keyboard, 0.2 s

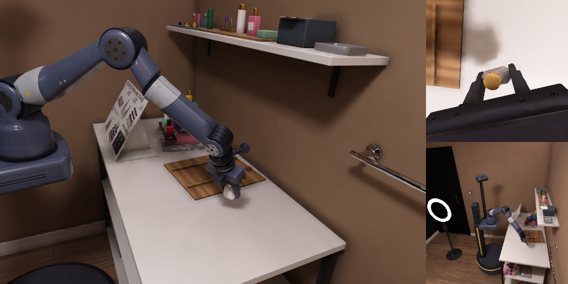R 90 513 801, 25 91 32, 79 0 -62, 43. Base. Camera 605, 3 40 92, 100 -7 0

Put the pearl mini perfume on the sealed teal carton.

> a6 r7 w21 e1 x10
